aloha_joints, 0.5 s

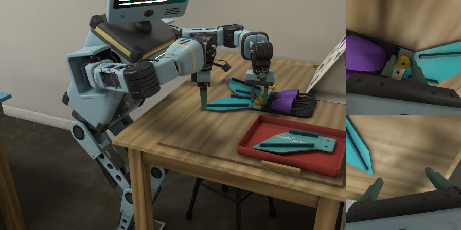R joints 133 31 -86 111 104 -96 -124, 439 -99 120, -1 0 -100, 43 -90 0, 110. L joints 124 25 -89 80 -88 92 153, 589 131 51, 1 0 -100, -99 -14 -1, 39. Torso joints 356. Base. Camera 963 -1298 703, -43 79 -44, 88 47 -3
[2.160, 0.436, -1.555, 1.395, -1.536, 1.611, 2.670, 0.35, 2.315, 0.538, -1.500, 1.944, 1.811, -1.670, -2.163, 1.00, 0.356, 0.000, 0.000, 0.000]

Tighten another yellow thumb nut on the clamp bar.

[2.156, 0.436, -1.564, 1.391, -1.530, 1.600, 1.871, 0.00, 2.311, 0.538, -1.503, 1.944, 1.807, -1.667, -2.165, 0.99, 0.358, 0.000, 0.000, 0.000]
